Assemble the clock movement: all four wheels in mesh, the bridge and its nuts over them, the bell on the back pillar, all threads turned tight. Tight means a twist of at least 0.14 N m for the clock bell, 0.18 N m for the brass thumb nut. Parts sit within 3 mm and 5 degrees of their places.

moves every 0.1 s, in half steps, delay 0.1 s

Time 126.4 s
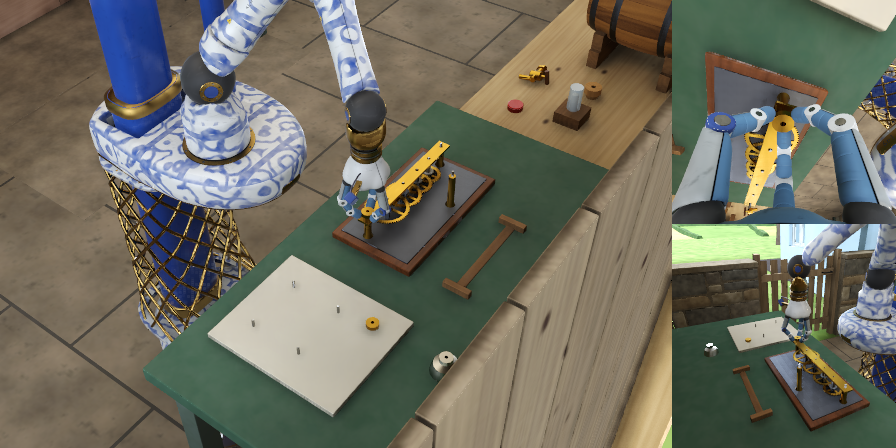C544 R509796559500600500436500577023t500480645i516510645m483510645e482685618

Ri501501500m499501500
Ri501501500
Ri501500500
Ri501500500m499500500
Rt500498501i503501501m497501501
Rt500497501i504502501m497502501
Rt500497501i504502501m497502501
Rt500498501
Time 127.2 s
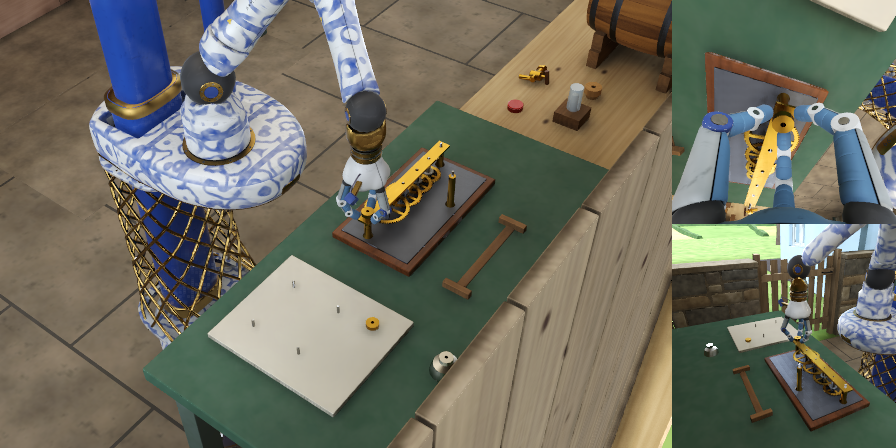C544 R509796559500600500436500577031t500476646i520512646m480512646e482685618

R500500500500492500500
R502498501500472500500m499501500
R502498501500448500500
R500498500500424500500
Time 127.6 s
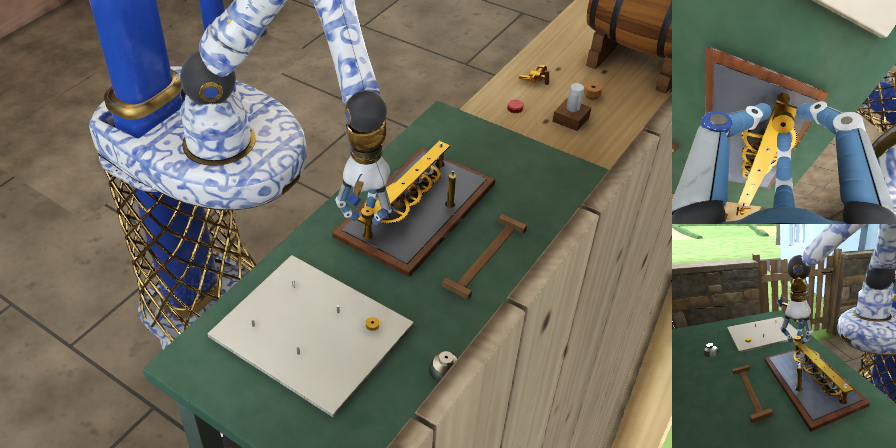C544 R509796559500600500426500567034t500474647i522513646m478513646e480684616

R500500500500410500500
R500500500500404500500
R500498500500404500500
R500498500500404500500
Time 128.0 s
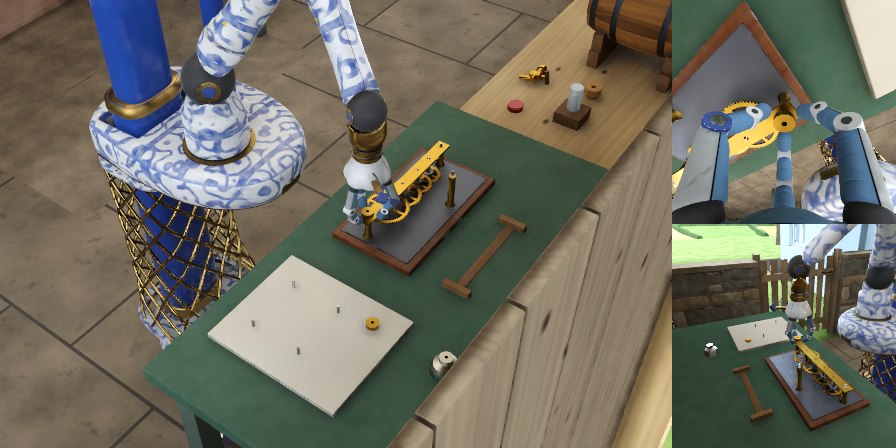C544 R509796559500600500400500505035t500474647i522513646m478513646e476680611

R500500500500404500500
R502500501501404498500
R502498501501420498500
R500498500500458500500
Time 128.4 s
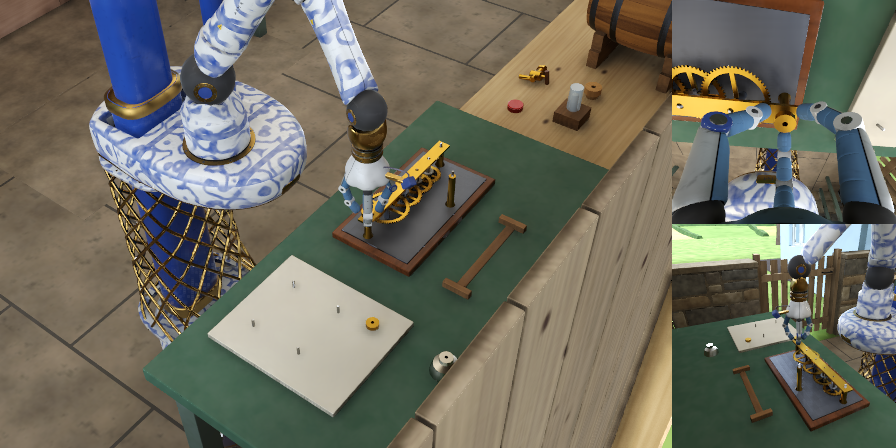C544 R509796559500600500421500439035t500474647i522513646m478513646e472678606

hold
hold
hold
R500500500500478500500
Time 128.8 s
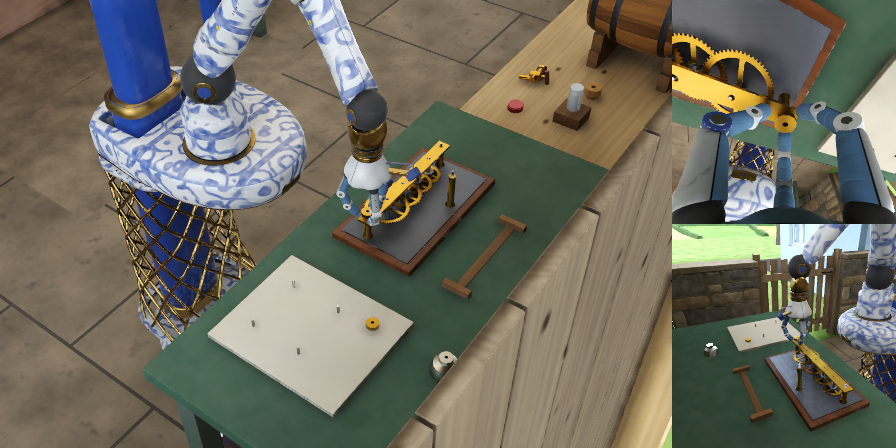C544 R509796559500600500428500430035t500474647i522513646m478513646e472678606

R500500500500452500500
R500500500500430500500
R500498500500412500500
R500498500500406500500
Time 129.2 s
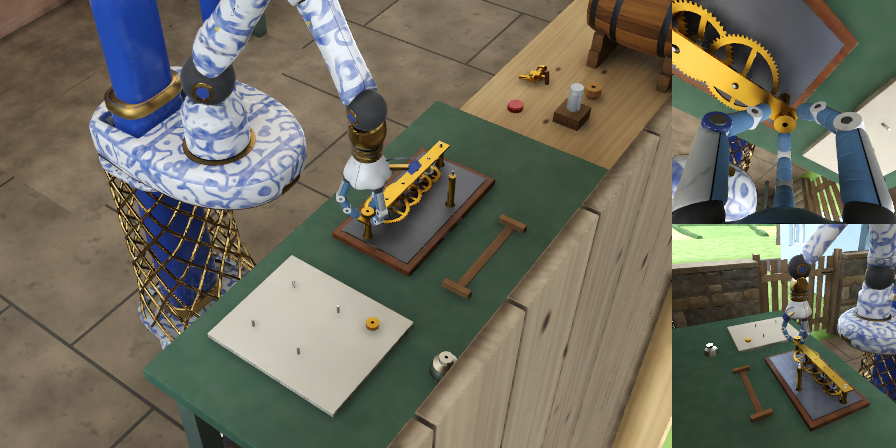C544 R509796559500600500462500407035t500474647i522513646m478513646e469677603

R500500500502404501500
R500500500502402501500
R500500500500402500500
R500498500500402500500
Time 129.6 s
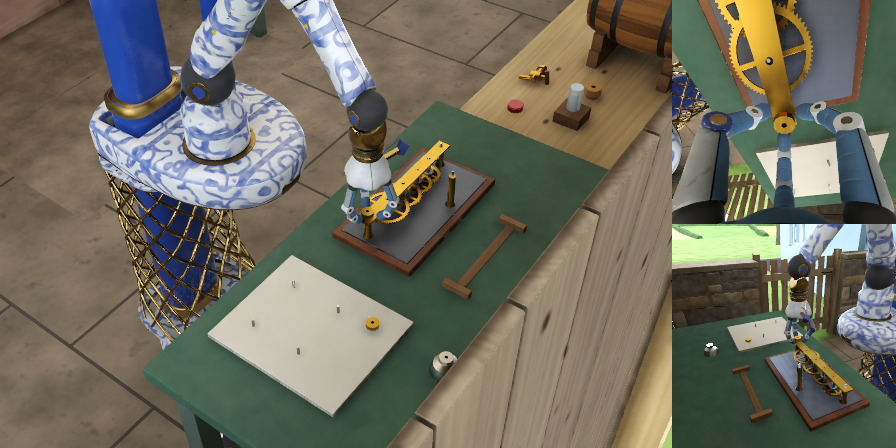C544 R509796559500600500534500406035t500474647i522513646m478513646e466676598

R500498500500402500500
R500500500500402500500
R500500500500402500500
R500500500500404500500
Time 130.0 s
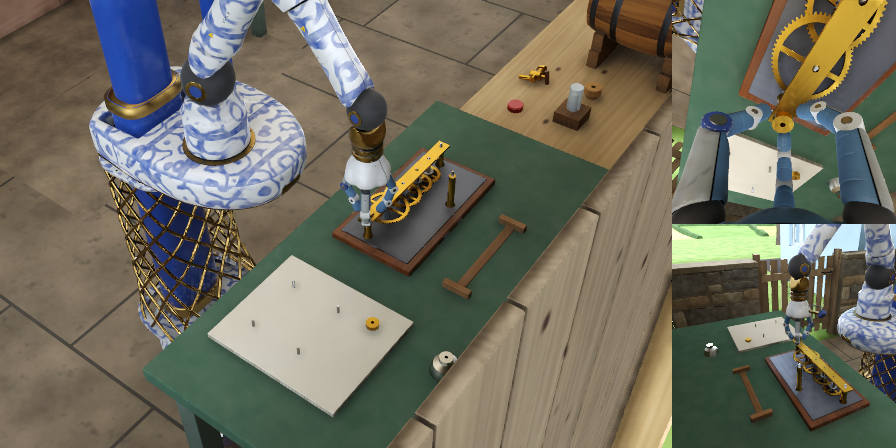C544 R509796559500600500589500454035t500474647i522513646m478513646e464676595

R500500500500404500500
R500500500500404500500e493500491
R500498500500402500500
R500498500500404500500
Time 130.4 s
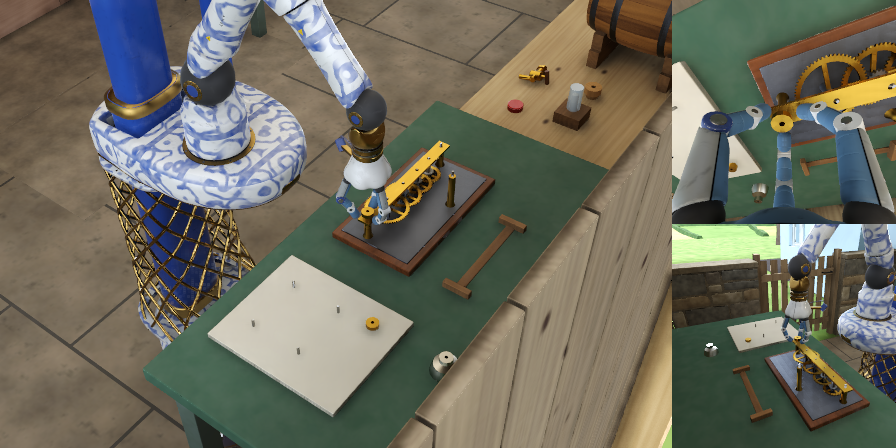C544 R509796559500600500599500516035t500474647i522513646m478513646e462676593

R500500500500410500500
R500500500500444500500
R500500500500480500500
hold
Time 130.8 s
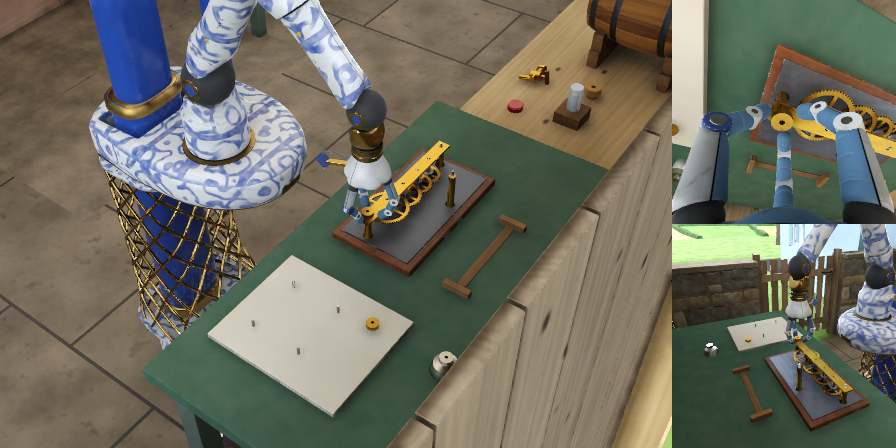C544 R509796559500600500572500569035t500474647i522513646m478513646e460676590

hold
R500498500500496500500
R500496500500490500500
R500498500500472500500
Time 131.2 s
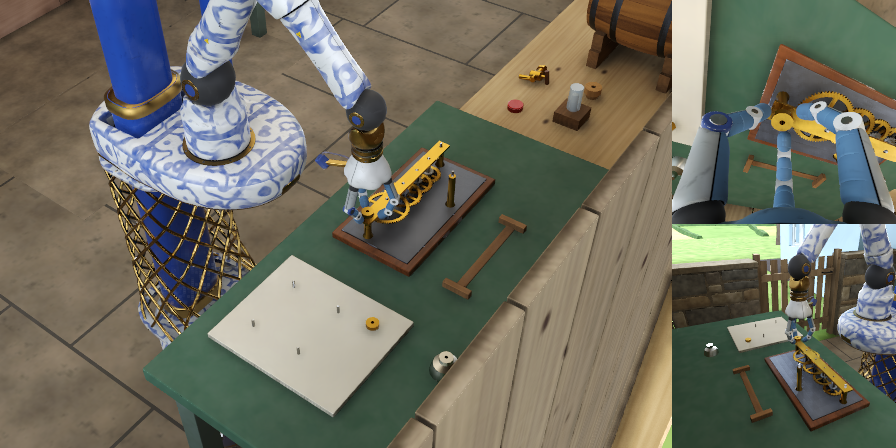C544 R509796559500600500569500572035t500474647i522513646m478513646e460676590

R498500499500450500500
R498500499500426500500
R500498500500408500500
R500498500500400500500
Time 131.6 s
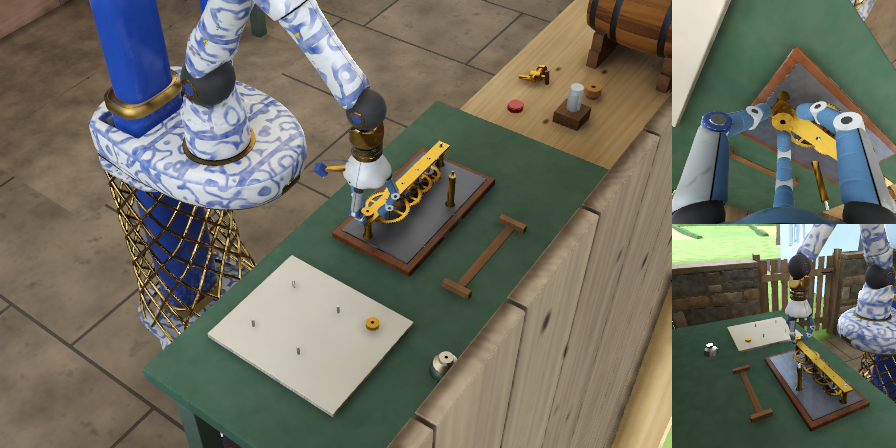C544 R509796559500600500540500592035t500474647i522513646m478513646e459676588

R500500500500398500500
R500502500500398500500m500499500
R500502500500404500500
R500502500500442500500
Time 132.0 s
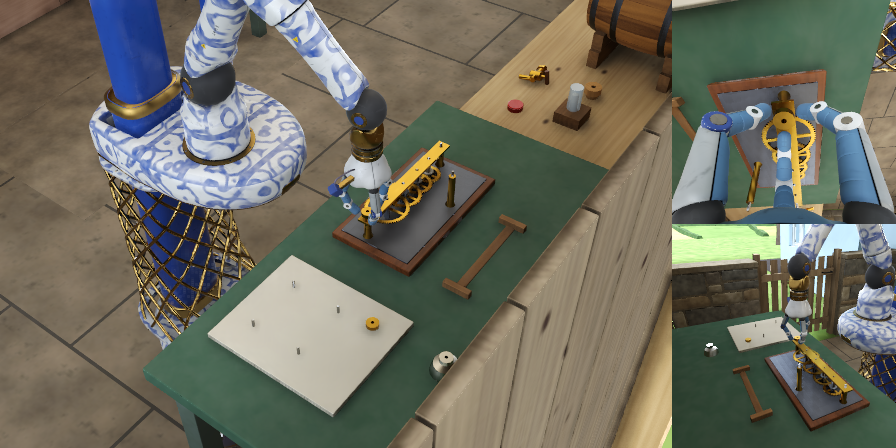C544 R509796559500600500457500590035t500474647i522513646m478513646e456677583

R500500500500478500500
hold
hold
R498500499501504498500t500503500i499499500m502499500
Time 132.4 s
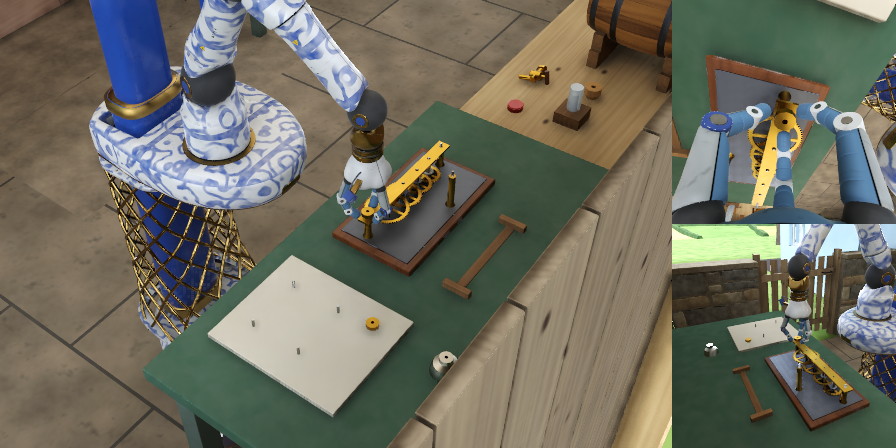C544 R509796559500600500441499581034t500474647i522513646m478512646e455677582

Rt500505500i497498500m504498500
R496500498500502500500t500505500
R498502499499504502500t500505500i497498500m504498500
R498500499500506500500t500505500i497498500m504498500
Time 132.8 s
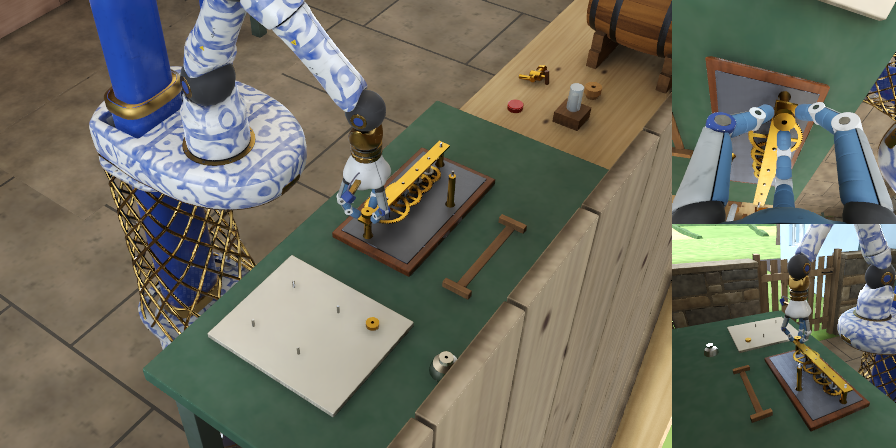C544 R509796559500600500443500582027t500479647i519511646m481511646e455677583

R500500500500512500500t500500499i497498501
R499500502500528500500t500499499i497498500m504498500
R499500502500546500500t500504499i497499499m503498499
R500500500500568500500t500512496i489495494m510494494
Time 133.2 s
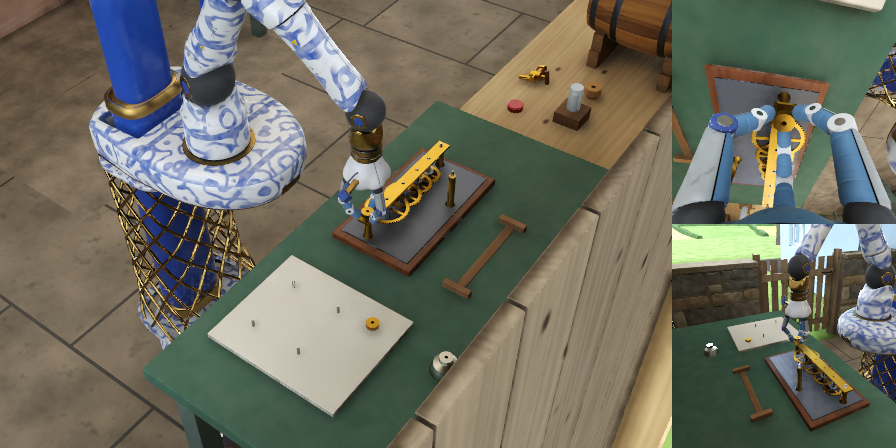C544 R509796559500600500457500590023t500479646i518509647m484510647e456676584

R500500500500588500500t500519492i482490489m517489489
R500500500500600500500t500519491i480489488m519487488
R499498502500604500500
R499498502500608500500m518486488
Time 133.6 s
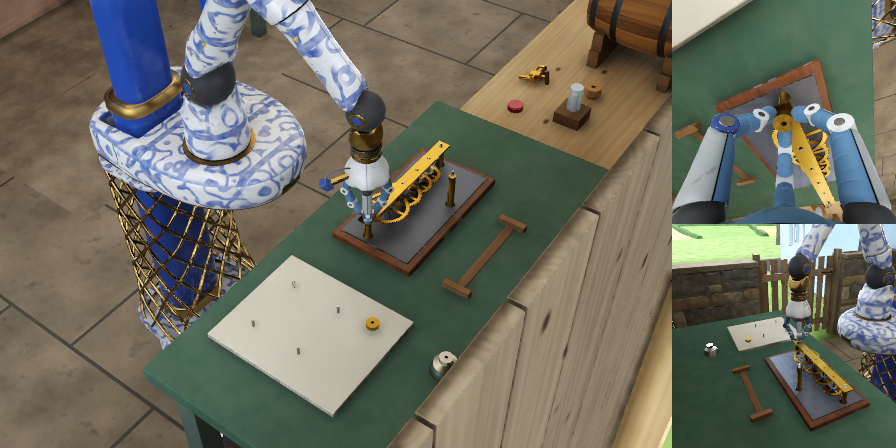C544 R509796559500600500523500597019t500482647i516509646m486510646e458676587

R499498502502608501500
R501498503502608501500m517486488e516500522
R501498503500608500500
R501498503500606500500
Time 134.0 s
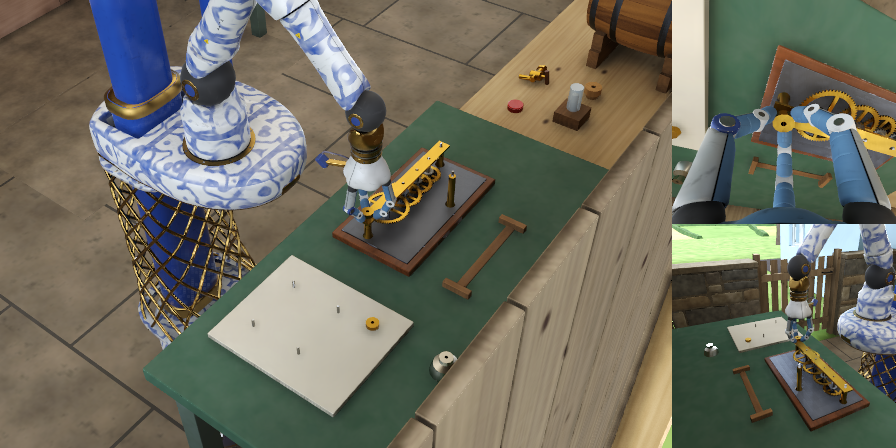C544 R509796559500600500587500550019t500482647i515509645m485509646e461676592

R501498503500608500500
R501498503500608500500
R501498503501608498500
R501498503501608498500
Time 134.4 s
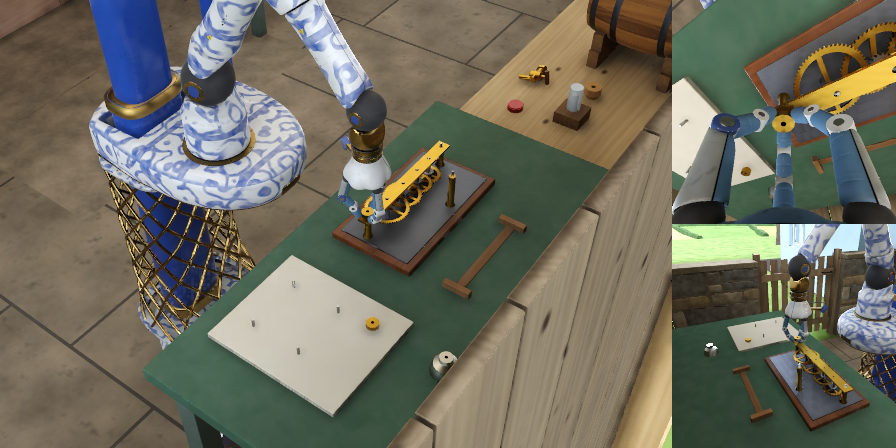C544 R509796559500600499598500482019t500482647i515509645m485509646e463676594

R501498503500608500500t500518491i483489489m519486488
R501498503500608500500
R504498502500608500500
R504498502500608500500
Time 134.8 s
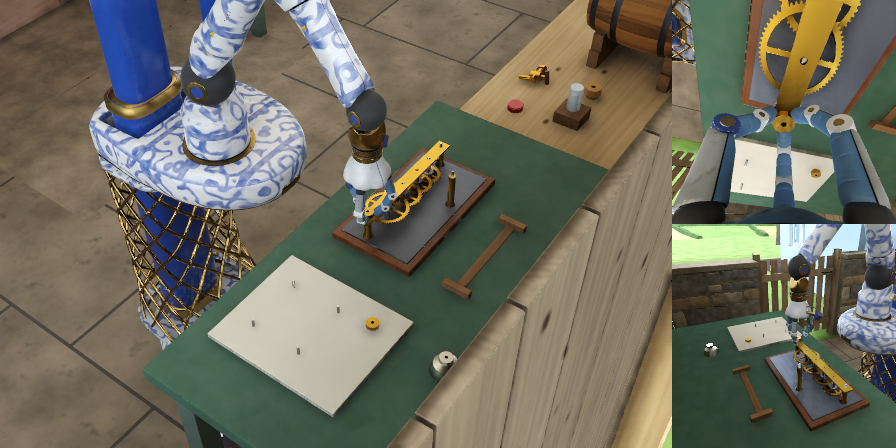C544 R509796559500600500545500411019t500482646i515509645m484509646e467677599

R503498503500608500500
R503498503501608498500
R504498502500606500500i484487489m519485487
R504498502500608500500e520506528
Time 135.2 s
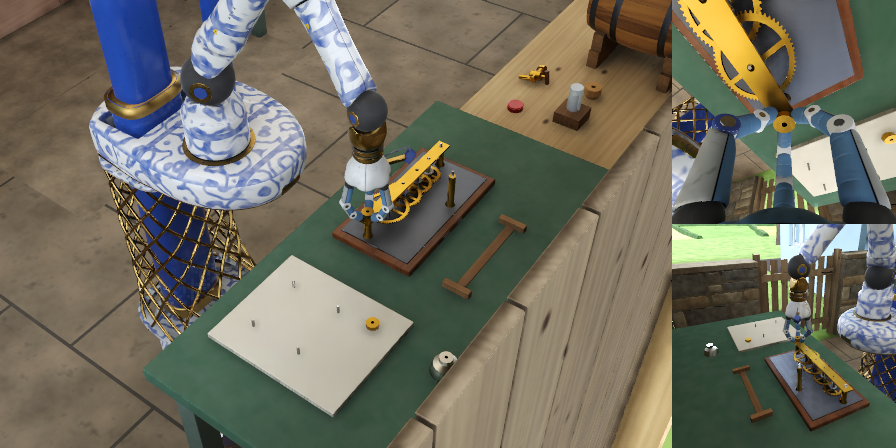C544 R509796559500600501466500406019t500483646i515510645m484509646e470678603

R504498502498608499500
R504496502498608499500
R504498502500606500500
R504498502500606500500i481487488
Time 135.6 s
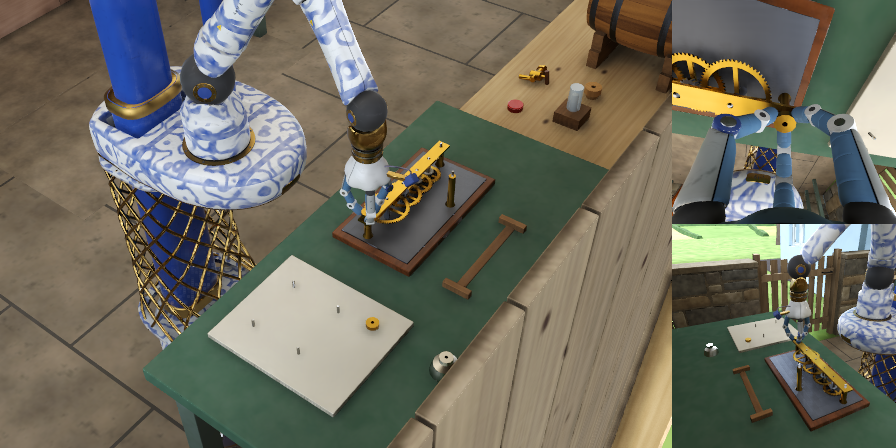C544 R509796559500600500408500460019t500484646i516510646m485509646e475680609

R504496502500608500500
R504498502500608500500
R504498502499608502500
R502496501499608502500
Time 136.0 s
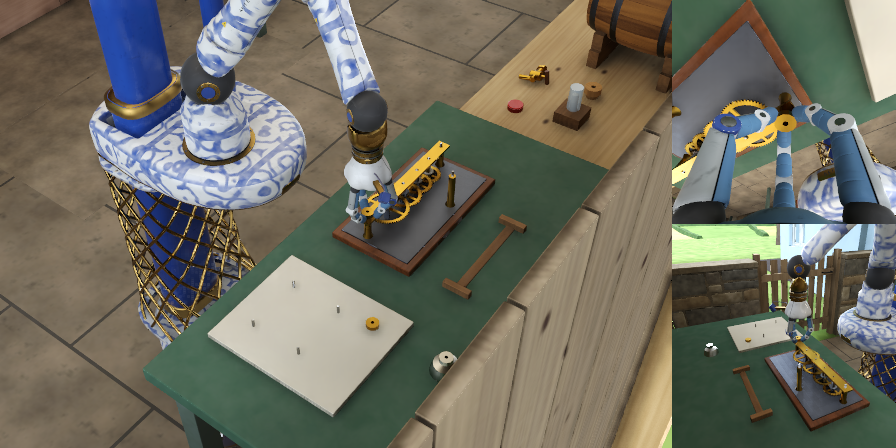C544 R510796559500600501405500530019t500484646i517509646m485509646e478682613

R501496503498600499500
R501498503498564499500m517487489
R502498501500522500500
hold
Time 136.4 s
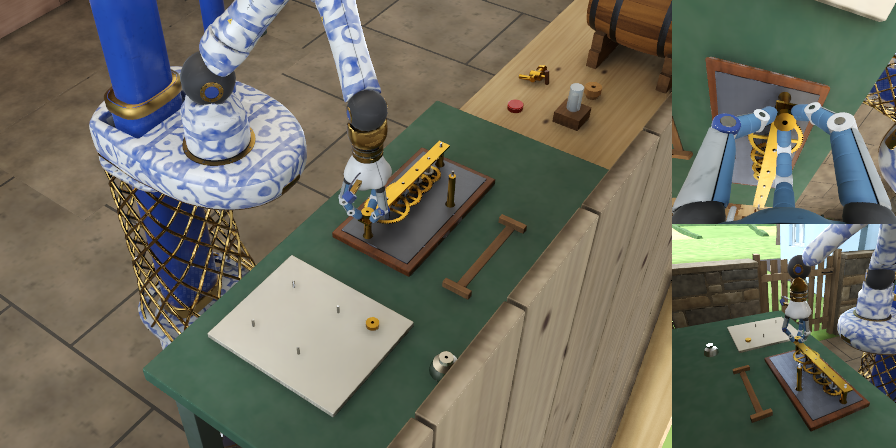C544 R510796559500600500445500584019t500483646i518508646m486508645e483686619

hold
R499496502500496500500t500509496i489494494m508493495
R499496502500488500500t500501500i499500500m501500500
R497498501500468500500t500499500i501500500m499500500
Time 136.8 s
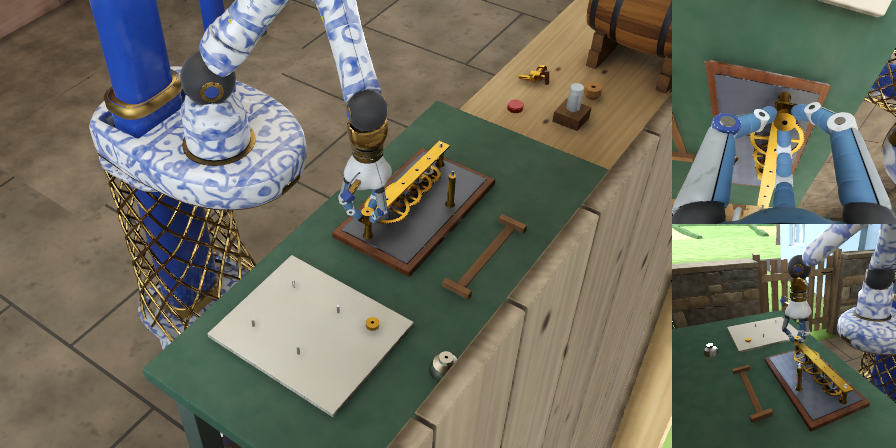C544 R510796559500600500443500582021t500482647i518509646m486509646e482685619

R496498498500448500500t500499500i501501500m499501500
R496498498502424501500t500499499i502501499m499501499
R498498499502404501500t500498499i502501500m499502499
R500500500500398500500t500495499i504503500m496503500
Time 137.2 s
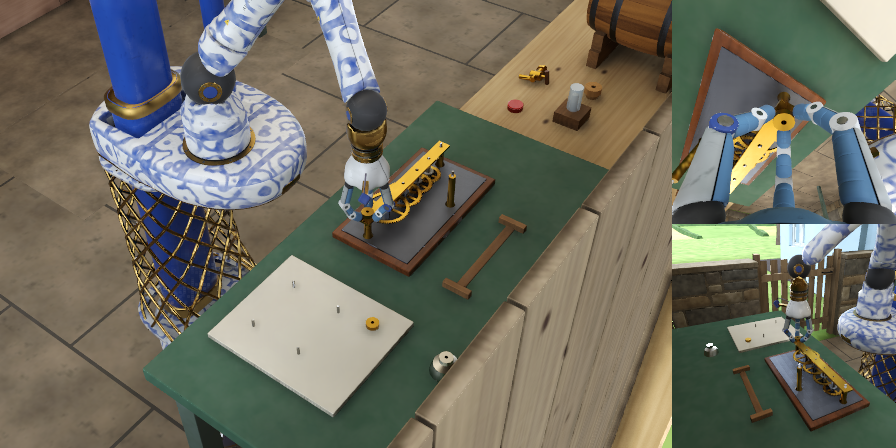C544 R509796559500600501409500541026t500479647i520510646m483510645e478682614

R500500500500398500500t500495500i502502501m495503501
R500498500500396500500t500497500i501502500
R500498500501396498500i500501500
R500500500501398498500
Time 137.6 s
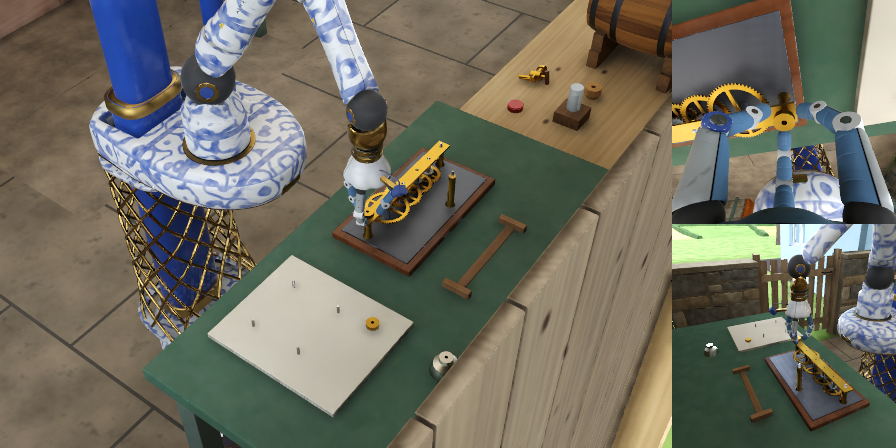C544 R509796559500600500404500473034t500475646i522512646m479512646e475680609

R500500500500398500500
R500500500500398500500
R500498500500398500500
R500498500500396500500
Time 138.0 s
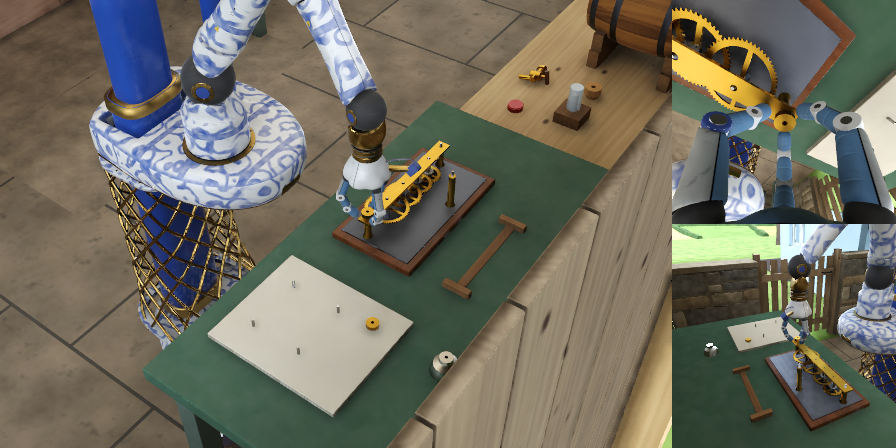C544 R509796559500600500459500409034t500475646i522512646m479513646e469677603

R500500500500396500500
R498500499500398500500
R498500499500396500500e490498487
R500500500500396500500
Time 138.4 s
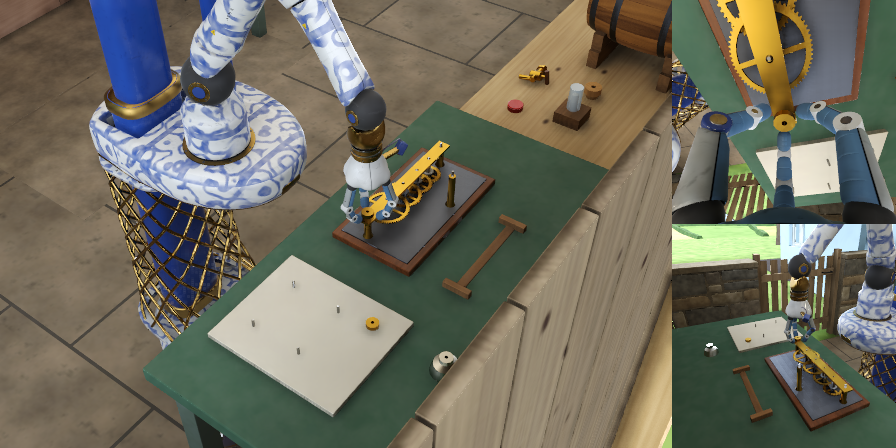C544 R509796559500600499526499403034t500475646i522512646m479513646e467676600

R502500501500398500500
R498498499500398500500
R498498499500398500500
R500500500499398502500
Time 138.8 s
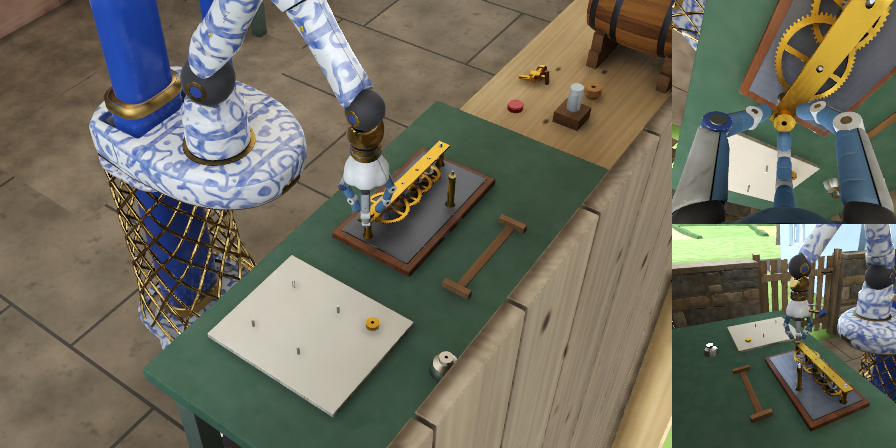C544 R509796559500600500586499450034t500475646i522512646m479513646e464676597

R500500500499398502500
R500500500500396500500
R500500500500396500500
R500500500500396500500
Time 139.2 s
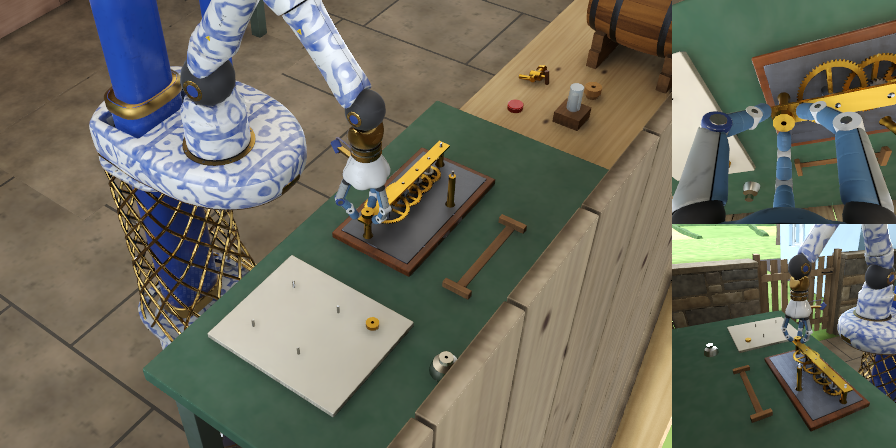C544 R509796559500600499594500535034t500475646i522512646m479513646e461676592

R500500500500396500500
R498500499500398500500
R500500500500398500500
R500498500500396500500
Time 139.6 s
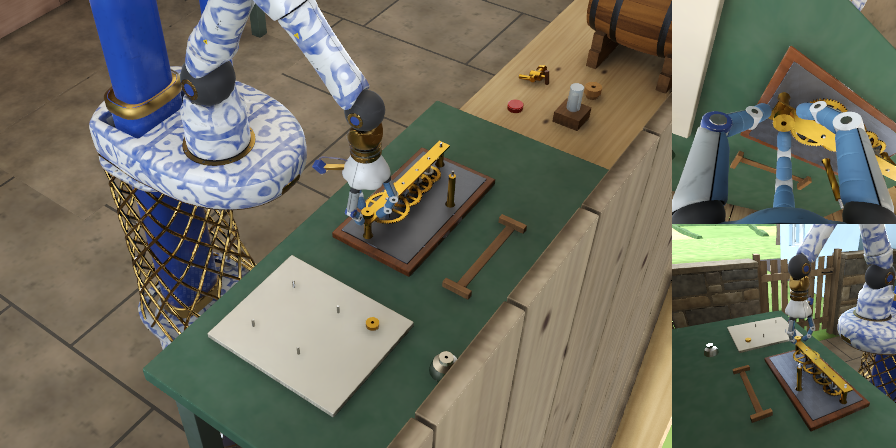C544 R509796559500600500542500591034t500475646i522512646m479513646e459676588

R500498500500396500500
R500500500500396500500
R500502500498400499500
R500502500498420499500e497502492
